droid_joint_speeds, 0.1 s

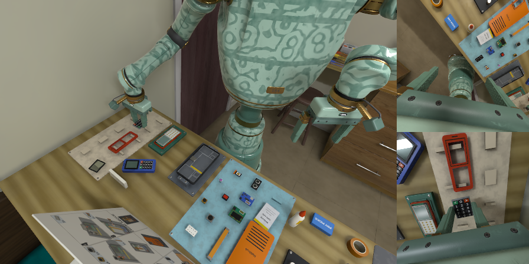R joints -40 14 39 115 67 -104 40, 93 -482 883, -1 -1 -100, -56 -83 1, 39. L joints 94 23 -108 116 111 -88 119, 343 60 1086, 0 0 -100, 0 -100 0, 110. Torso joints 490. Base. Camera 709 -303 1483, -69 7 -72, 3 100 7

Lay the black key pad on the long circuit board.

[0.02, -0.40, -0.42, 0.46, -0.39, -0.21, 0.49, 0.66, 0.00, 0.00, 0.00, 0.00, -0.01, 0.00, 0.00, 0.00, 0.002, 0.000, 0.000, 0.00]
